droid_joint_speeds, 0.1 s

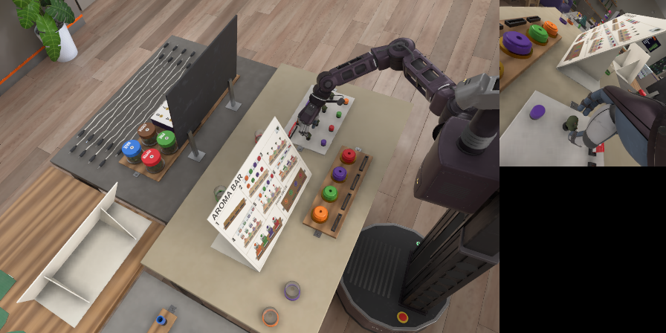R joints 89 52 -108 88 119 -44 -50, 519 -172 60, 0 0 -100, 34 94 0, 36, tips 12 15 104, 20 64 105, 5 64 105, -8 34 56, -18 33 50. Torso joints 663. Base. Camera 281 711 1201, 28 -47 -83, -91 -41 -8

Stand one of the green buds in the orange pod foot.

[-0.17, -0.05, 0.02, -0.08, -0.02, 0.10, -0.08, 0.62, 0.005, 0.041, -0.005, 0.004, -0.019, -0.001, 0.004, -0.018, -0.001, -0.003, 0.000, -0.013, 0.000, 0.000, 0.000, 0.000, 0.000, 0.000, 0.00]
